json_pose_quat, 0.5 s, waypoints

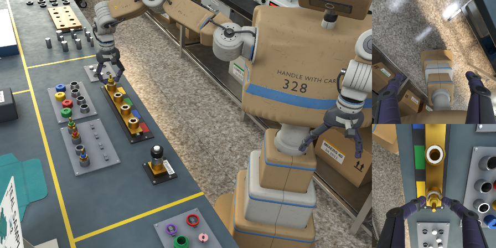R -137 -745 64, 0 0 -100, 56 -83 0, 31, tips 0 -24 146, 0 23 146. L 281 31 192, 0 0 -100, 0 -100 0, 126, tips 0 75 146, 0 -74 147. Base. Camera 1032 -276 828, -77 -10 -63, -15 99 4
{"right": {"position": [-0.137, -0.745, 0.064], "rotation": [0.000, -0.956, -0.293, 0.000], "gripper": 0.031, "thumb": [0.000, -0.024, 0.146], "index": [0.000, 0.023, 0.146]}, "left": {"position": [0.281, 0.031, 0.192], "rotation": [0.001, -1.000, 0.000, 0.001], "gripper": 0.126, "thumb": [0.000, 0.075, 0.146], "index": [0.000, -0.074, 0.147]}, "base": [0.000, 0.000, 0.000]}

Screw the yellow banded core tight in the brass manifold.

{"right": {"position": [-0.136, -0.745, 0.064], "rotation": [-0.001, -0.640, -0.768, -0.001], "gripper": 0.030, "thumb": [0.000, -0.025, 0.146]}, "left": {"position": [0.282, 0.031, 0.192], "rotation": [0.000, -1.000, 0.000, 0.000]}}
